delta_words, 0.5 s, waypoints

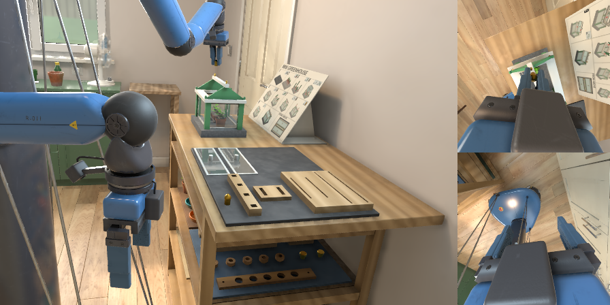R -126 348 467, 0 100 0, -5 0 -100, 94. L -41 129 1510, 8 97 25, 96 -1 -28, 15. Base. Camera 393, 3 33 94, 100 -8 0

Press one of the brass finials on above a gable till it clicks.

R right 0 L left 2 down 22 away 4 tipaway 0 close 15 B500500500
